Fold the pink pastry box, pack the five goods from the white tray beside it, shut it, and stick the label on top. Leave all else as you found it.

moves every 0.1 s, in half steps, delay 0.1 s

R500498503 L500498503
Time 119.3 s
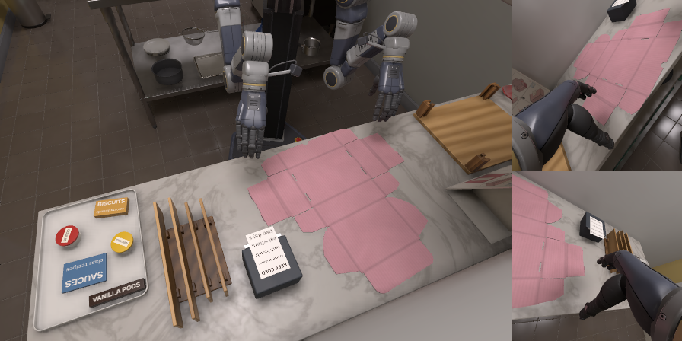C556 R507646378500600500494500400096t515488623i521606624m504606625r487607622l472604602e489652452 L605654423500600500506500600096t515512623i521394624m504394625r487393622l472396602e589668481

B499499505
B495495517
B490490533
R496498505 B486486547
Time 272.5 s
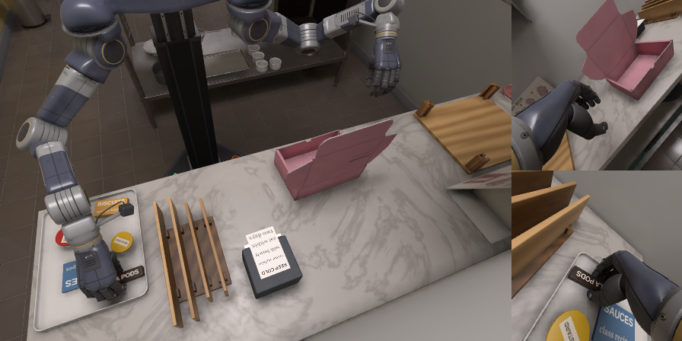C556 R421681290501600498534498406027t515524625i521566626m504566626r488566622l473569609e360644373 L598639427500599483501517599042t515482624i521425626m504424625r487424622l473422609e553640497

Rt501503499i500494500m500499499r500495500l500495500
Ri500494500m500500499r500499500l500495500
Rt501511498i500497499m500497499r500498499l500494500
Rt501519496i500495498m500494499r500498499
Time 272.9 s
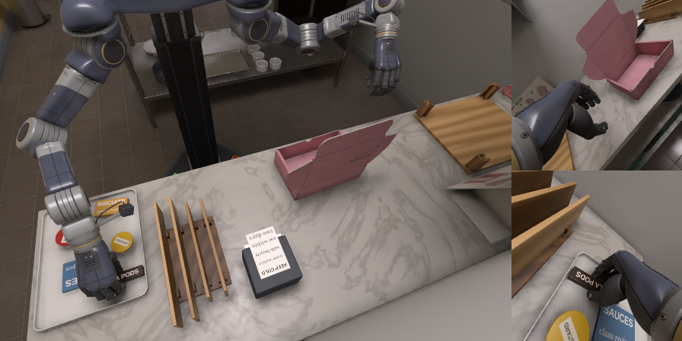C556 R421681290501600498534498406024t515524625i521562626m504563625r488563622l473563609e360644373 L598639427500599483501517599042t515482624i521425626m504424625r487424622l473422609e554640497

Rt502524493i500493496m500493498
Ri500491497
Rt502522494i500490497l500499500
Rt501521494m500493497
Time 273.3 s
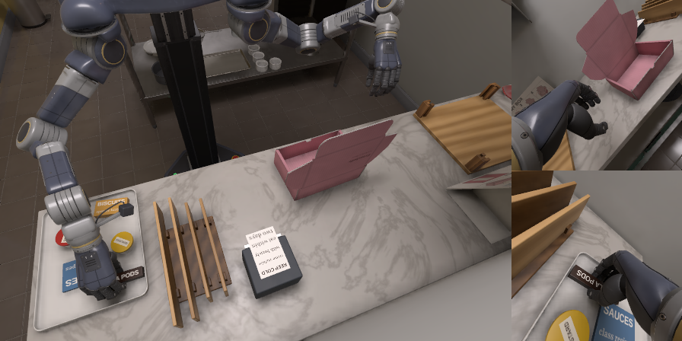C556 R421681290501600498535498406021t515527625i521563626m504562626r488563622l473558609e360644373 L598639427500599483501517599042t515482624i521425626m504424625r487424622l473422609e553640497

Rr500497499
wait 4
R498484501
R498452501
R502420503498498501500e490460480
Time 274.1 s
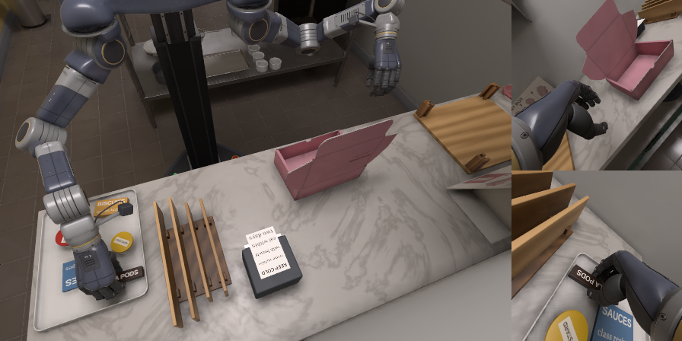C556 R421680290501600498534498406021t515527625i521562626m503562626r487562622l473558609e359644373 L598639427500599483501517599042t515482624i521425626m504424625r487424622l473422609e553640497

R508402511500492500500e490450475
R523398525500482500500e494452477
R541404540500472500500t499521494m501493497e499456478
R558428557500466500500e506468481
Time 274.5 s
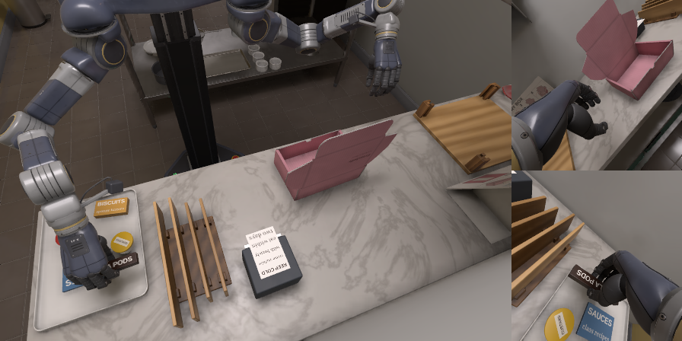C556 R424660292501600498541497409021t516527625i521562626m503562625r487562622l473558609e358634368 L598639427500599483501517599042t515482624i521425626m504424625r487424622l473422609e554640497

R577464573500464500500e512490486
R587490580502462499500e520502486
R589500584502460499500e526506484
R591500582500460500500e533506481
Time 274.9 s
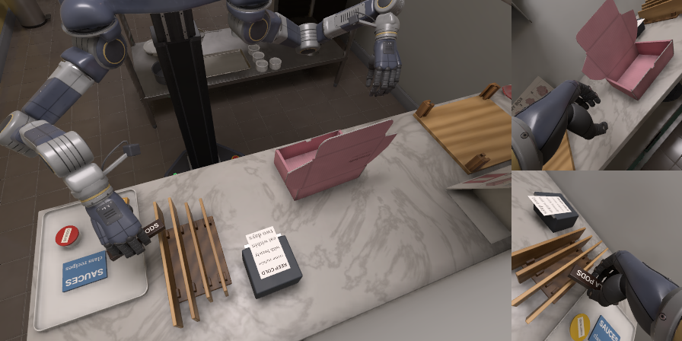C556 R442651309501600498567498425021t515527625i521562626m504562625r487562622l473558609e360631365 L598639427500599483501517599042t515482624i521425626m504424625r487424622l473422609e553640497

R591498582500462500500e538502478
R589498584502462499500e543500477
R589500584502462499500e549498475
R589500584500460500500e557498474
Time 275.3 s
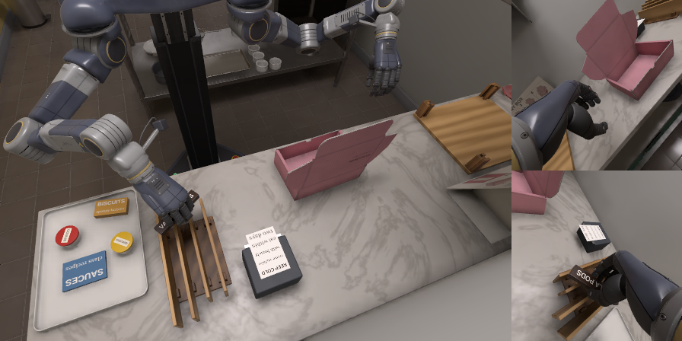C556 R462651327502600499585498448021t515527625i521562626m504562625r487562622l473558609e368631360 L598639427500599483501517599042t515482624i521425626m504424625r487424622l473422609e553640497

R588498582499460498500e560494474
R590498581500462497500
R590500581502462499500
R589502576502464499500
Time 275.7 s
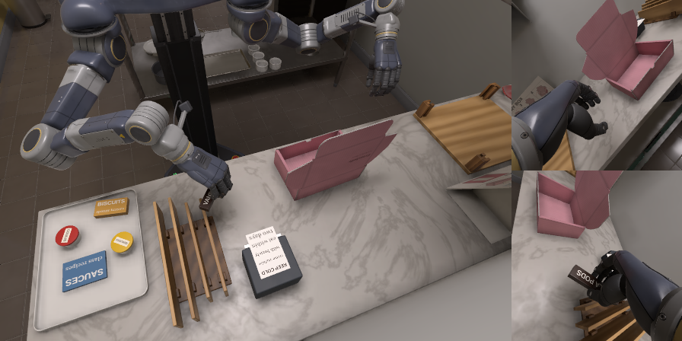C556 R483651345502600499597498476021t515527625i521562626m504562625r487562622l473558609e382630355 L598639427500599483501517599042t515482624i521425626m504424625r487424622l473422609e553640497

R590502571500464500500e586488486
R593504561499466498500e589484490
R594508553500470497500e592488498
R594512546502472499500e595492506
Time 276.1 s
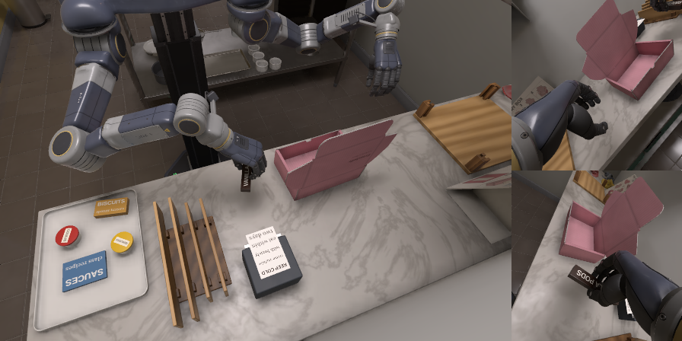C556 R501652358502600500600498499021t515527625i521562626m504562625r487562622l473558609e401628351 L598639427500599483501517599042t515482624i521425626m504424625r487424622l473422609e553640497

R595512540499472498500t498520494i499489496m500492497e595492513
R596512535499474498500e596490520
R597514532499476498500e597490529
R597514532500476497500e598488538
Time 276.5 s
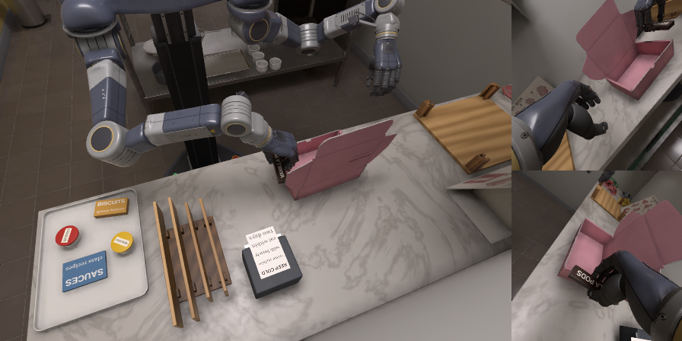C556 R522655367502600501598498520021t515526625i521562625m504562625r487562622l473558609e422625354 L598639427500599483501517599042t515482624i521425626m504424625r487424622l473422609e553640497

R597514532500474497500e601484548
R575510525499480498500
R534504513
hold
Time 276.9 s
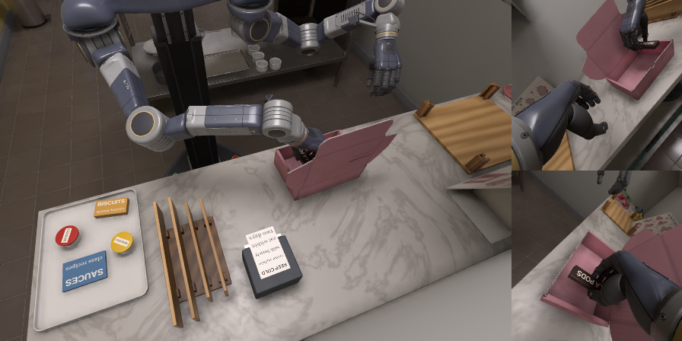C556 R544658374501600501592498538021t514526625i521562625m504562625r487562622l473558609e442622363 L598639427500599483501517599042t515482624i521425626m504424625r487424622l473422609e553640497

hold
hold
hold
R501530502
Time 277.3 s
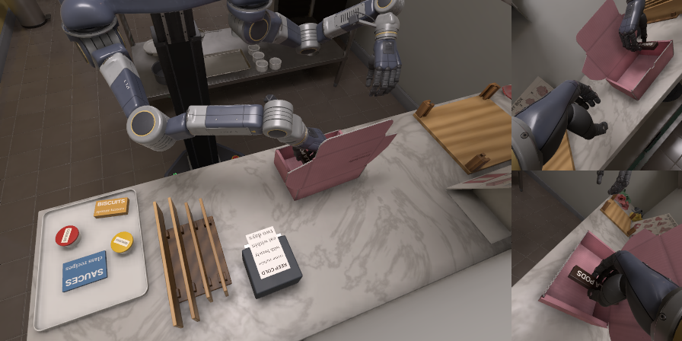C556 R543658374502600501593498538021t514526625i521562625m504562625r487562622l473558609e443622364 L598639427500599483501517599042t515482624i521425626m504424625r487424622l473422609e553640497

R502562499
R499570498
R499562498
R498556501
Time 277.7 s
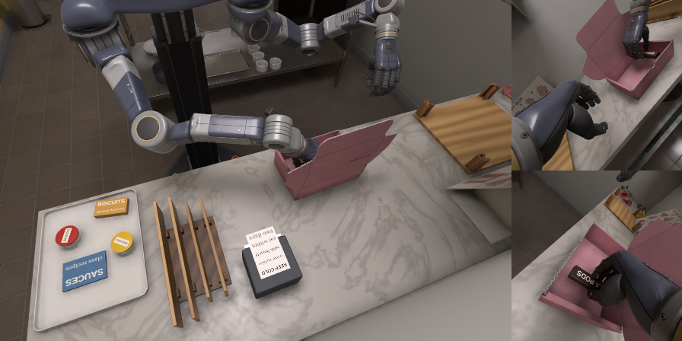C556 R544670373502600501593498538021t514526625i521562625m504562625r487562622l473558609e443627365 L598639427500599483501517599042t515482624i521425626m504424625r487424622l473422609e553640497

R497548502e500518507
R497534502e501510504
R498522501
R498510501
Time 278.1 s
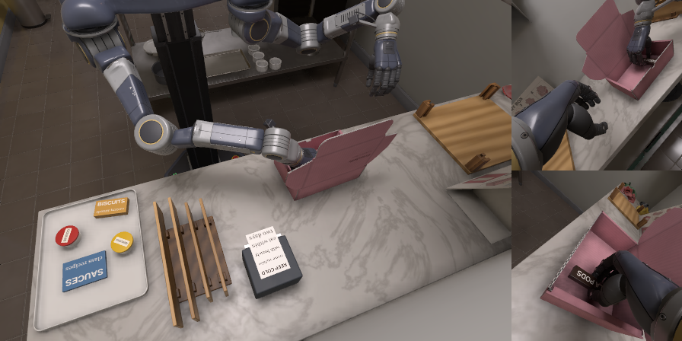C556 R544680373502600501593498538021t514526625i521562625m504562625r487562622l473558609e443632367 L598639427500599483501517599042t515482624i521425626m504424625r487424622l473422609e553640497

hold
hold
hold
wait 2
R496498501
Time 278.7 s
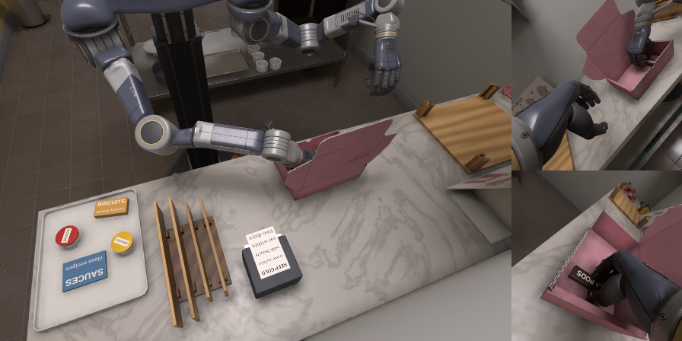C556 R544681373502600501593498538021t514526625i521562625m504562625r487562622l473558609e443632367 L598639427500599483501517599042t515482624i521425626m504424625r487424622l473422609e553640497

hold
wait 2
Rt499510498i500495499m500496499r500499500
Rt501500500i500499500m500499500r500499500
Rt500499500i500502500m500502500r500502500l500502500
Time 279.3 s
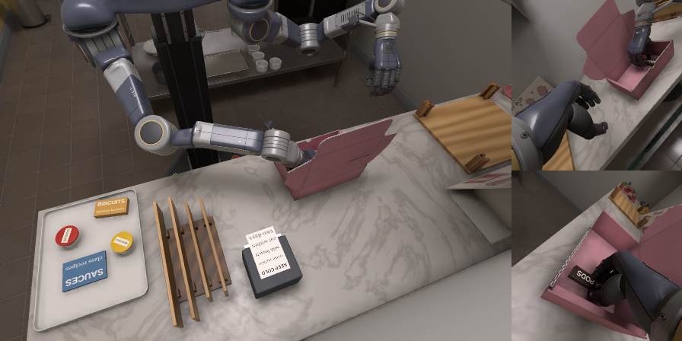C556 R544681373502600501593498538021t514526625i521562625m504562625r487562622l473558609e443632367 L598639427500599483501517599042t515482624i521425626m504424625r487424622l473422609e553640497

Rt500498500i500503500m500503500r500503500l500503500
Rt499497500i500504500m500504500r500505500l500505500
Rt500494500i500508500m500508500r500509500l500508500
Rt500497500r500507500l499513500
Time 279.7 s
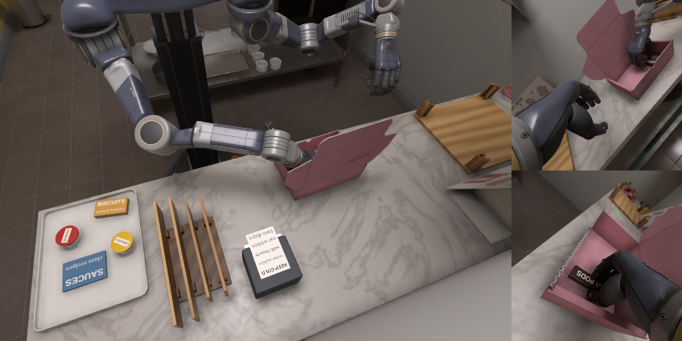C556 R544681373502600501593498538027t515523625i521565626m504565626r487565622l473561609e443632367 L598639427500599483501517599042t515482624i521425626m504424625r487424622l473422609e553640497

Rl500511500
Rt500502500l500507500
hold
hold
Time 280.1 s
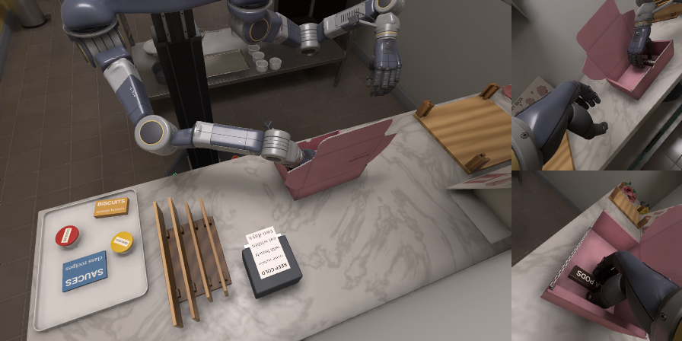C556 R544681373502600501593498538036t515521625i521572626m504572626r487572622l473574609e443632367 L598639427500599483501517599042t515482624i521425626m504424625r487424622l473422609e553640497

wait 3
R497478502
R497442502
R495418503
R493412505500502500500
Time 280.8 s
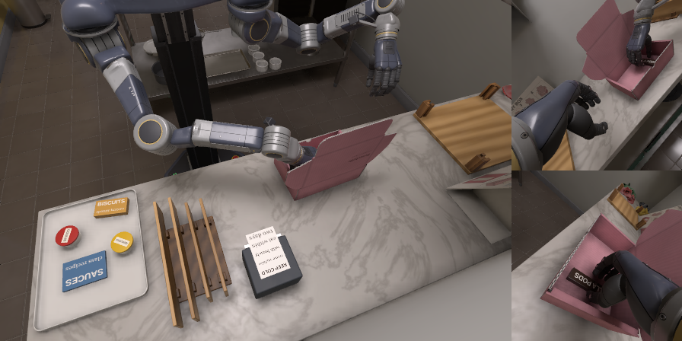C556 R544675373502600501593498538035t515522625i521572626m504572626r487572622l473574609e442630366 L598639427500599483501517599042t515482624i521425626m504424625r487424622l473422609e553640497

R471420494500508500500e477464472
R432438480500518500500
R399460469500528500500
R386472464502532499500
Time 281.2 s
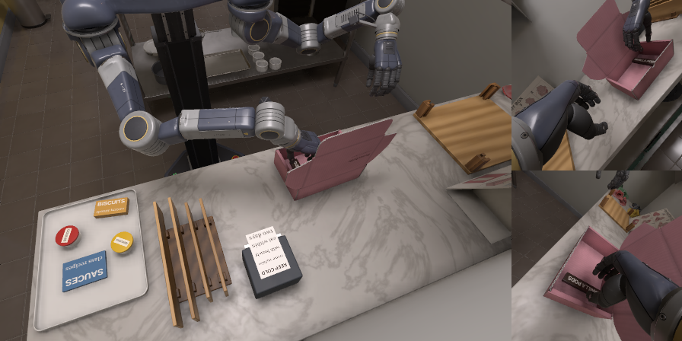C556 R537659372503600500595498531035t515522625i521572626m504572626r487572622l473574609e436624359 L598639427500599483501517599042t515482624i521425626m504424625r487424622l473422609e553640497

R380476463503534500500e390508466
R381480465501534502500e389504476
R381482467501534502500e392504486
R379486468501538502500
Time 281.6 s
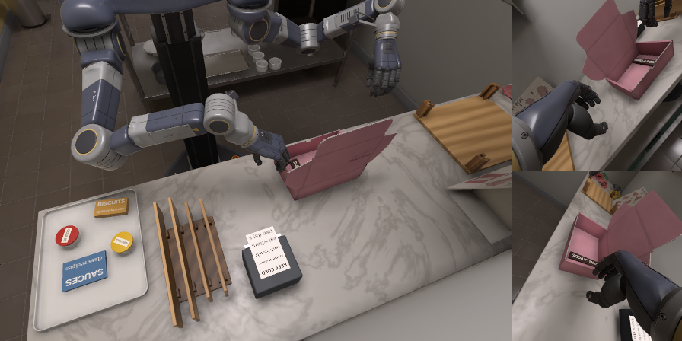C556 R512653363503600500600497506035t515522625i521572626m504572626r487572622l473574609e411626352 L598639427500599483501517599042t515482624i521425626m504424625r487424622l473422609e553640497

R377490470501540502500
R375492474501542502500
R374496475501544502500e397512527
R375498476500546503500e397510534
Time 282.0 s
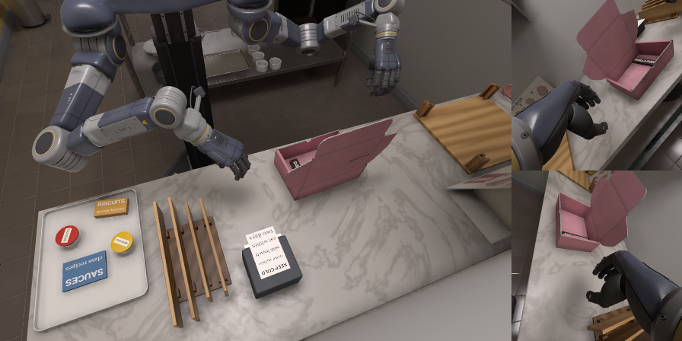C556 R486651357503600500597497477035t515522625i521572626m504572626r487572622l473574609e386630353 L598639427500599483501517599042t515482624i521425626m504424625r487424622l473422609e553640497

R375500476500548503500e401514544
R375500476501548502500e408516554
R376500478501546502500e409516562
R376500478500546500500e416516572
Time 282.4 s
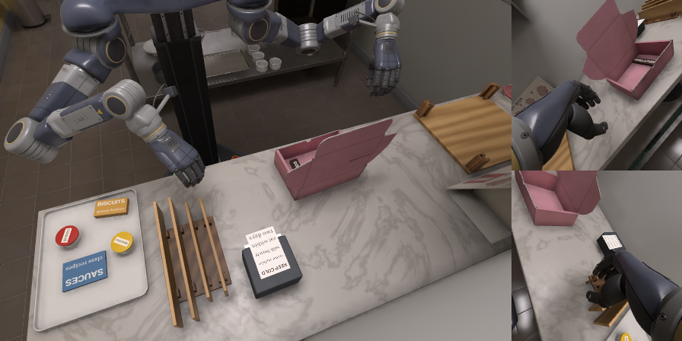C556 R462651352503600498585497448035t515522625i521572626m504572626r487572622l473574609e364633363 L598639427500599483501517599042t515482624i521425626m504424625r487424622l473422609e553640497

R375500476500546500500e424516579
R375500476501546502500e432516583
R375500476501548502500e443514585
R375502476501548502500e452514588
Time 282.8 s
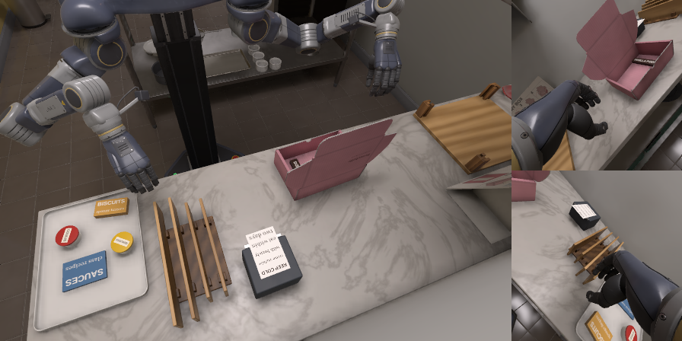C556 R432651347502600498559497419035t515522625i521572626m504572626r487572622l473574609e347637381 L598639427500599483501517599042t515482624i521425626m504424625r487424622l473422609e554640497

R385518477501546502500e465522589
R402548479501544502500e484538588
R428574482500536503500e501550583
R459588487498524501500e514552574
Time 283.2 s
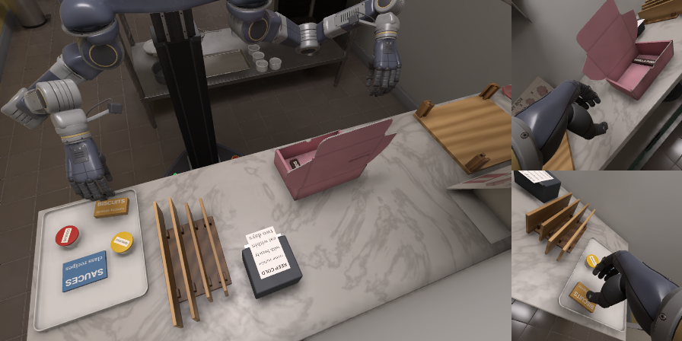C556 R407656342501600498527498404035t515522625i521572626m504572626r487572622l473574609e339643401 L598639427500599483501517599042t515482624i521425626m504424625r487424622l473422609e553640497

R482570496498512501500e516540553
R494534499
hold
hold
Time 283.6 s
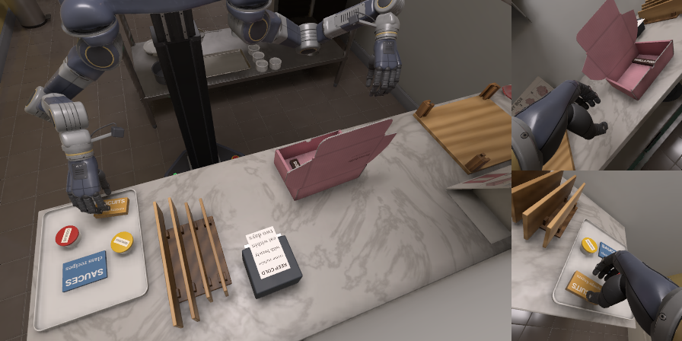C556 R402669340501600497516497401035t515522625i521572626m504572626r487572622l473574609e342652413 L598639427500599483501517599042t515482624i521425626m504424625r487424622l473422609e554640497

hold
R498502501t500494500i500506500m500507500r500507500l500507500
R498508501t500485500i500515500m500515500r500513500l500515500
R500510500t500484500i500516500m500516500r500513500l500515499
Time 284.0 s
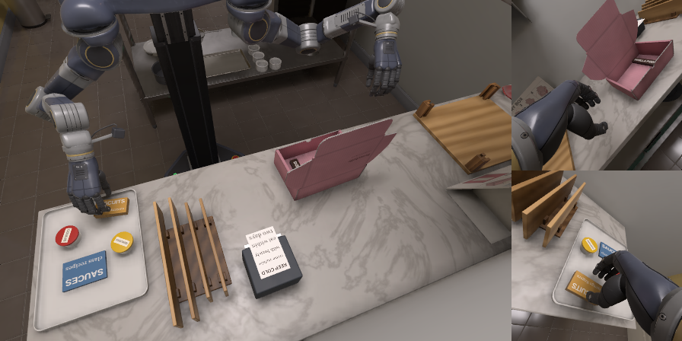C556 R402670340500600497516497401038t515521625i521573626m504573626r487574622l473576610e342652413 L598639427500599483501517599042t515482624i521425626m504424625r487424622l473422609e554640497

R499510498500502500500t500489499r500511500
R499510498
R500508500
R498508501
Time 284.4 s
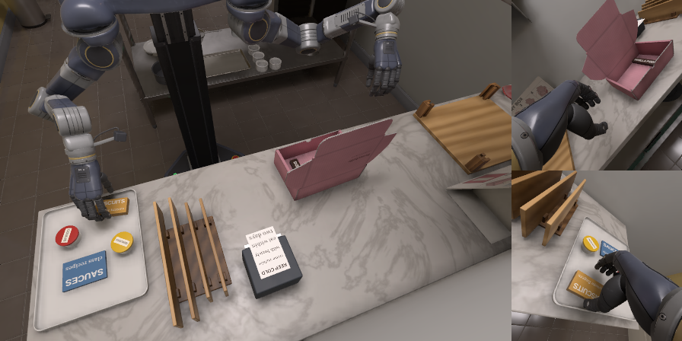C556 R402672339500600497515497401068t514506624i521589626m503589626r487589622l473589609e343653413 L598639427500599483501517599042t515482624i521425626m504424625r487424622l473422609e554640497

R497510500
R499514498
R500518497
R499524498
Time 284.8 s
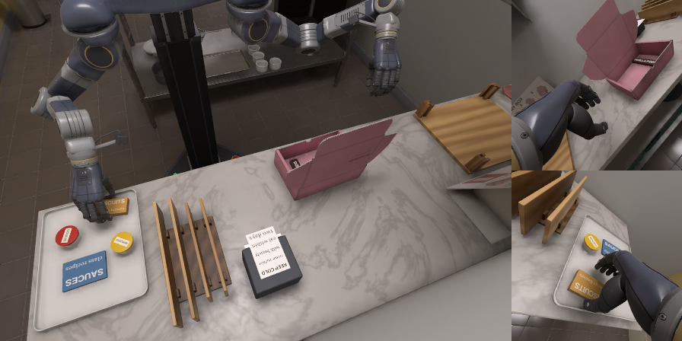C556 R402675339500600497515497401069t515505624i521589626m503589626r487589622l473588609e343654415 L598639427500599483501517599042t515482624i521425626m504424625r487424622l473422609e554640497

R499526498
R501520494
R499512488
R501508487
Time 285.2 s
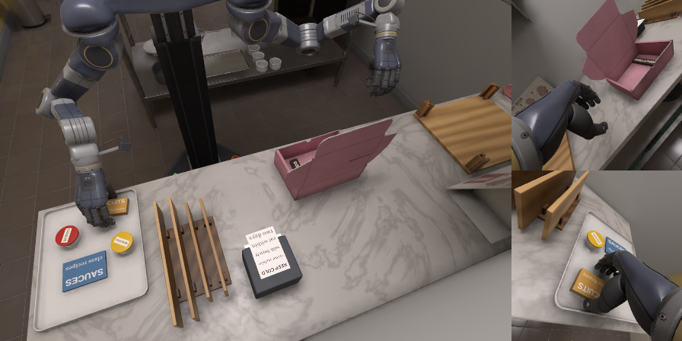C556 R402680337500600497515497401069t515505624i521589626m503589626r487589622l473588609e345656417 L598639427500599483501517599042t515482624i521425626m504424625r487424622l473422609e554640497

R501506487
R500504493
hold
hold
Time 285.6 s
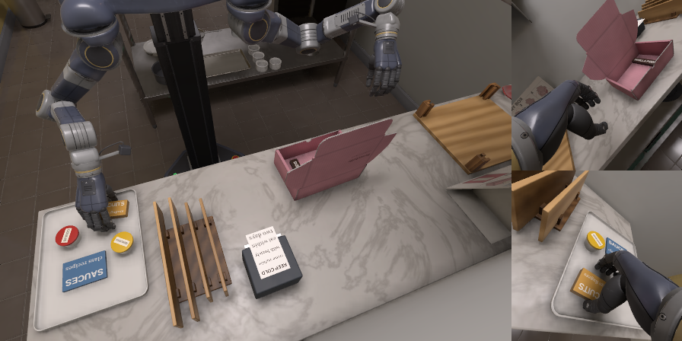C556 R403681335500600497515497401071t514503624i521589626m503589626r487589622l473588609e345656415 L598639427500599483501517599042t515482624i521425626m504424625r487424622l473422609e554640497

Rt501507501i500496500m501495500r500496500l499497500
Rl499497500
Rt501507500m500495499r500496500l499499499
Rt500505500i500496500m500495500r500496500l499502499
Ri500496500m500495500r500495500l499503498
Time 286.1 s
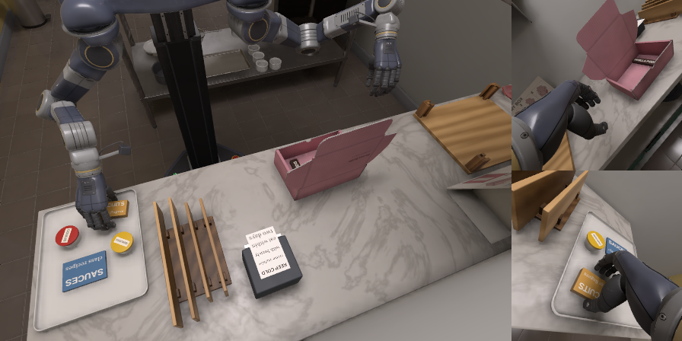C556 R403681335500600498515498401065t515505625i521585626m504584626r487586622l473583611e345656415 L598639427500599483501517599042t515482624i521425626m504424625r487424622l473422609e554640497

Rt500505500i500496500m500495500r500495500l499505498
Ri500496500m500495500r500495500l499508498
Ri500495500m500495500r500495500
Rt500506500i500495500m500495500r500495500
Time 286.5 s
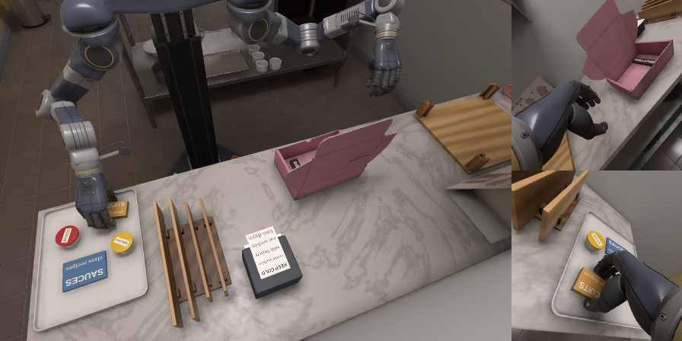C556 R403681335500600498515498401059t515506624i521581626m504578625r487580622l473585610e345656415 L598639427500599483501517599042t515482624i521425626m504424625r487424622l473422609e554640497

Ri500495500m500495500r500494500
Rt500506500i500494500m500495500r500494500
Rt500501500i500494500m500495500r500494500
Ri500494500m500495500r500494500
